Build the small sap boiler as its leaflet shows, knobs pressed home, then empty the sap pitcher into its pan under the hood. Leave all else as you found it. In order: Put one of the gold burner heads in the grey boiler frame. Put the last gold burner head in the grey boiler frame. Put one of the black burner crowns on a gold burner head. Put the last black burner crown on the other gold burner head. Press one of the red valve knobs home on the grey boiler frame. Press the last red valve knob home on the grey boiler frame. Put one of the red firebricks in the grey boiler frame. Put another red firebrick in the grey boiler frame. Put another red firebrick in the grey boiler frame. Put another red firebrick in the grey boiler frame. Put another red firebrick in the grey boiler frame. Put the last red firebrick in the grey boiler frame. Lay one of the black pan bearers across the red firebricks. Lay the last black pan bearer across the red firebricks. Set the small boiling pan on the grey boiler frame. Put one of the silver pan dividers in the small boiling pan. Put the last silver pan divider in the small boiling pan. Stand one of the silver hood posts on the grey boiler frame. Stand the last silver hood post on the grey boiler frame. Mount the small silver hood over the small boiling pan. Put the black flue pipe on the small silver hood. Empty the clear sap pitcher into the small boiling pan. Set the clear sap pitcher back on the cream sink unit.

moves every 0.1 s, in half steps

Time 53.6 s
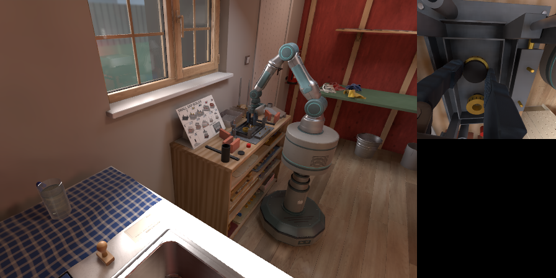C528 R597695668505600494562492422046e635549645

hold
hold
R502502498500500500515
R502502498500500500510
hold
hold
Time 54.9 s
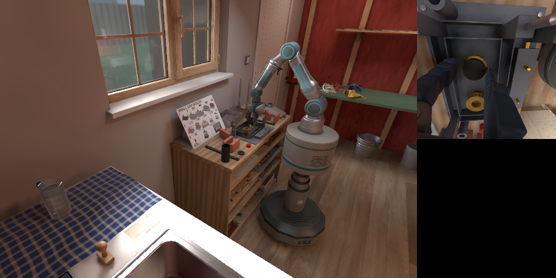C528 R598692667505600494562492422056e638547643

R525472433500514500500
R534488398500522500500
R541496380500524500500
R539500376498526500500
R535502374498526500500
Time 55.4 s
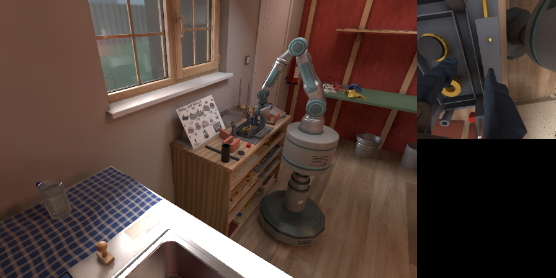C528 R606689641504600494546493412056e644540628

R524502370498528500500
R504500367498528502500
R481500370496528501504
R456500377496526501500
R435500386496522499500
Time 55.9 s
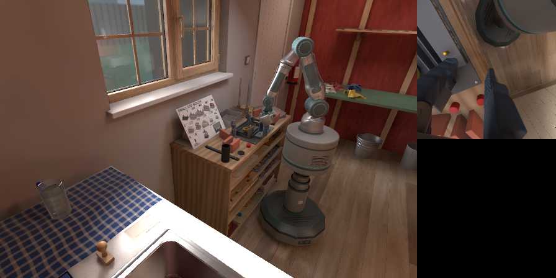C528 R604689608502600494522494403057e643539611

R419500396496520499500
R408498405496520501500
R403498410496520501500
R401498412498520502500
R401500412498520502500
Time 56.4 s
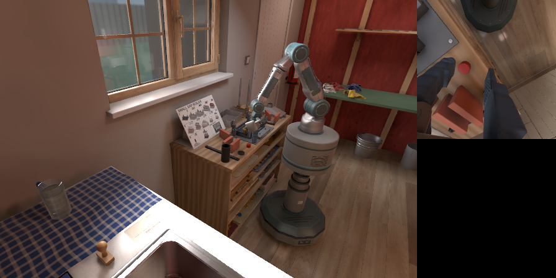C528 R580690583501600493504493400060e631546599

R403500414498518502505
R408500421498518502500
R430508438497514504500
R460526464497508504500
R484532488498504502505
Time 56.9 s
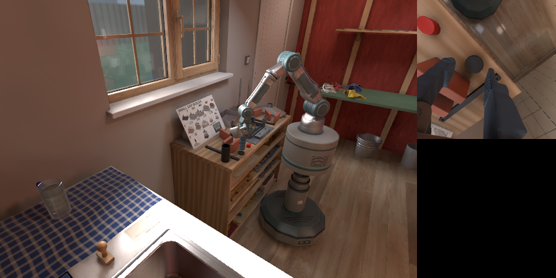C528 R560693565500600493490493401061e620556589

R494524497498500502504
R498510500498500502497
hold
hold
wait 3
R500498502
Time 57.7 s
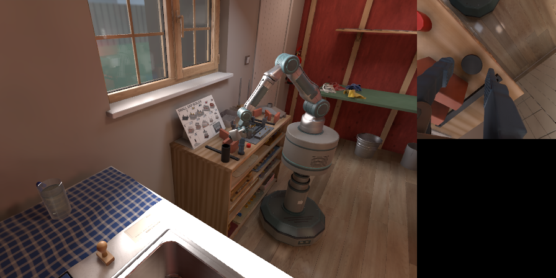C528 R559696564499600492489492401062e617559589

hold
hold
hold
R505514507
R509530511
